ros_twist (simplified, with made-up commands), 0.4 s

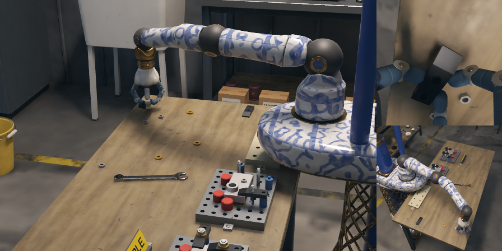R 672 -224 25, 0 -1 -100, -98 22 0, 27, tips 0 -26 132, 15 11 132, -16 11 131. Base. Camera -43 1706 944, 25 -86 -44, -96 -27 -2

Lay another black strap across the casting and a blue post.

twist: {linear: {x: 0.001, y: 0.001, z: 0.004}, angular: {x: 0.00, y: 0.00, z: 0.00}}
gripper: {position: 0.012}
thumb: {thumb_x: 0.000, thumb_y: 0.000, thumb_z: 0.000}
index: {index_x: 0.002, index_y: -0.003, index_z: -0.001}
middle: {middle_x: 0.000, middle_y: 0.000, middle_z: 0.000}
cmd_vel: {linear: {x: 0.000, y: 0.000}, angular: {z: 0.000}}
